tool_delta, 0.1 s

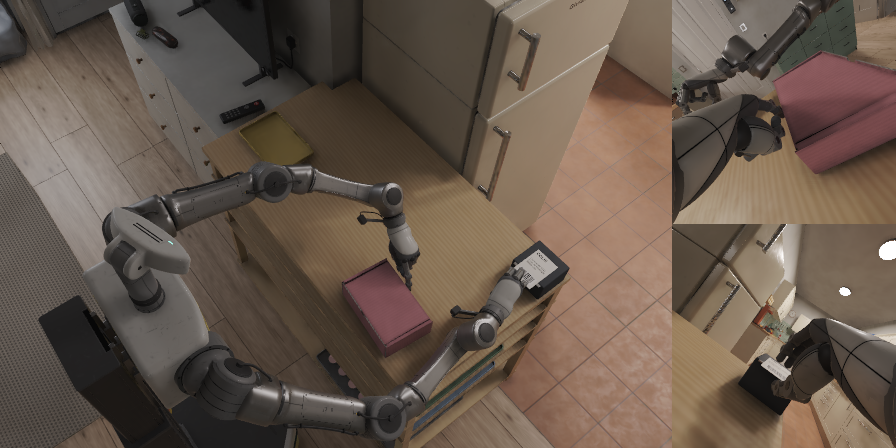R 449 1629 863, 44 71 55, 45 -71 55, 29, tips 15 28 134, 26 74 135, 7 74 136, -11 44 71. L 146 1687 940, -2 98 -17, -52 14 84, 0, tips 27 -85 102, 32 -118 131, 5 -43 71, -11 -40 63. Base. Camera 2549, -2 84 55, 100 2 0

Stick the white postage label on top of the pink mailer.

R501496507496500499499t500500500i500500500m500500500r500500500 L500500500t500500500i501499501m500500499r500500501 B500500500
